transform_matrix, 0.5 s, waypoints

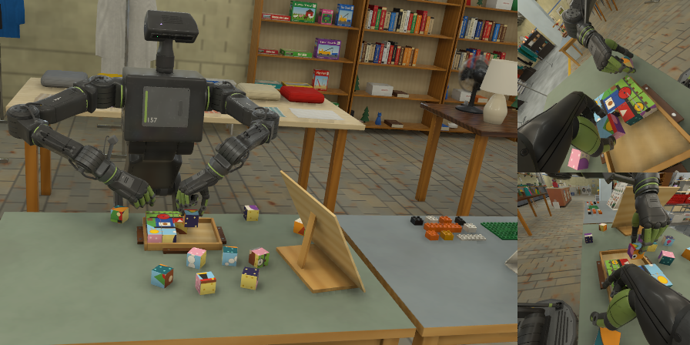R 421 -114 67, -49 30 -82, 52 85 0, 34, tips 15 13 125, 15 80 125, 6 44 74, -9 40 66, -22 39 59. L 568 11 92, 0 0 -100, 8 100 0, 23, tips 15 -19 124, 15 -70 125, 7 -44 68, -10 -41 61, -21 -40 55. Base. Camera 2012 -311 742, -89 32 -33, 30 95 11
right matrix: -0.698 0.523 -0.489 0.421 0.428 0.853 0.300 -0.114 0.574 0.001 -0.819 0.067; gripper: 0.034; thumb: 0.015 0.013 0.125; index: 0.015 0.080 0.125; middle: 0.006 0.044 0.074; ring: -0.009 0.040 0.066; little: -0.022 0.039 0.059
left matrix: -0.996 0.085 -0.002 0.568 0.085 0.996 0.003 0.011 0.002 0.002 -1.000 0.092; gripper: 0.023; thumb: 0.015 -0.019 0.124; index: 0.015 -0.070 0.125; middle: 0.007 -0.044 0.068; ring: -0.010 -0.041 0.061; little: -0.021 -0.040 0.055
base: 0.000 0.000 0.000

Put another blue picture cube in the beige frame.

right matrix: -0.698 0.522 -0.489 0.421 0.428 0.853 0.300 -0.113 0.574 0.000 -0.819 0.067; middle: 0.006 0.044 0.073; ring: -0.010 0.040 0.065
left matrix: -0.996 0.085 -0.002 0.563 0.084 0.996 0.003 0.012 0.003 0.002 -1.000 0.051; gripper: 0.008; thumb: 0.015 -0.022 0.125; index: 0.015 -0.066 0.124; middle: 0.007 -0.044 0.069
